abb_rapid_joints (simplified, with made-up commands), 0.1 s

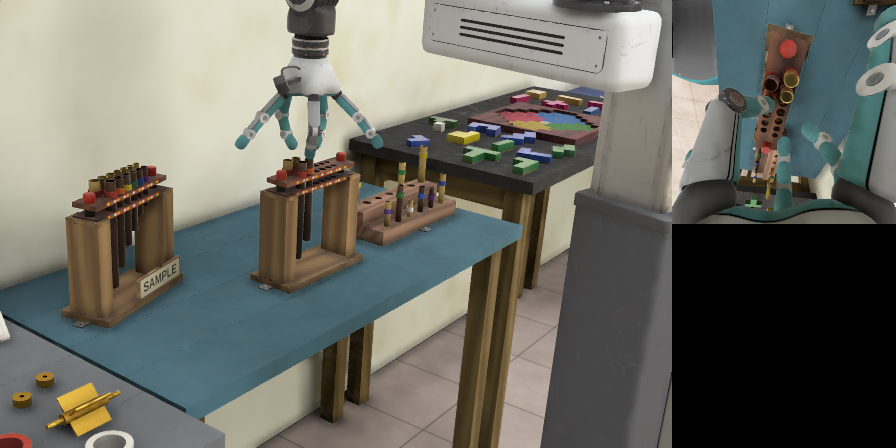R joints -12 47 111 0 21 41, 520 100 835, 0 0 -100, 88 -47 0, 48, tips 0 -32 146, 113 -37 129, 19 26 146, -19 26 146, -112 -36 130. Torso joints 770. Base. Camera -609 1001 1223, 71 -61 -34, -64 -77 5
MoveAbsJ [-12.3,47.1,111.5,-0.3,21.5,40.9], v10, fine, tool0;
g_MoveTo 47.9;
Set_thumb [0.0,-31.7,146.2];
Set_index [112.8,-36.5,129.1];
Set_middle [18.6,25.9,146.3];
Set_ring [-19.0,26.0,146.3];
Set_little [-111.8,-36.4,129.5];
Set_torso [770.3];
Set_base [0.0,0.0,0.0];

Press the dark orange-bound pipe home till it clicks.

MoveAbsJ [-12.4,48.4,110.9,-0.4,20.6,41.1], v60, fine, tool0;
g_MoveTo 48.4;
Set_thumb [0.0,-31.8,146.5];
Set_index [112.0,-36.3,129.4];
Set_middle [18.3,25.5,146.3];
Set_ring [-19.2,26.1,146.2];
Set_little [-113.1,-36.4,129.2];
